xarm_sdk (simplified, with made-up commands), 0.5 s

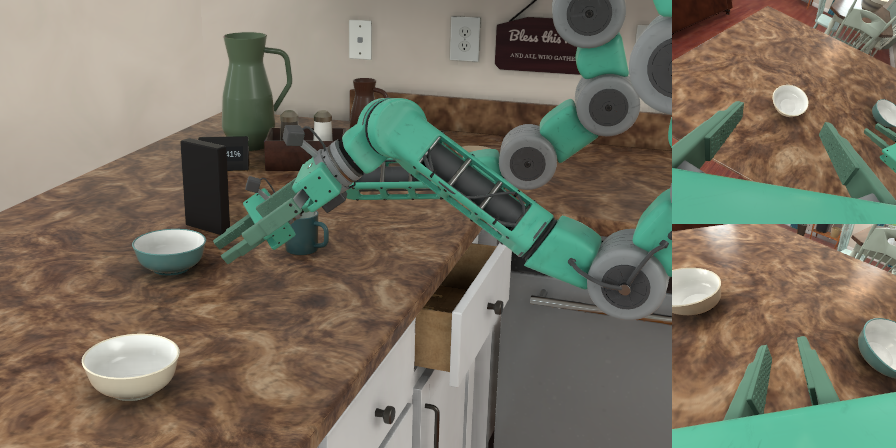R 646 -280 129, 83 19 -53, 41 -85 33, 34. L 538 74 319, 80 -8 -60, -10 -100 0, 104. Base. Camera 422 1405 798, 0 -94 -34, -100 0 -1
right.set_servo_cartesian([646.4, -280.0, 129.3, 148.2, -51.3, 51.5])
right.set_gripper_position(281)
left.set_servo_cartesian([537.8, 73.6, 318.9, 179.9, -53.1, -5.6])
left.set_gripper_position(850)
base.move(0.0, 0.0, 0.0)

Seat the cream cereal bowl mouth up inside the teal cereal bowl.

right.set_servo_cartesian([645.9, -279.6, 129.0, 148.3, -51.3, 52.0])
left.set_servo_cartesian([537.7, 73.8, 318.4, 180.1, -53.0, -5.6])
base.move(-5.9, -19.1, 17.0)
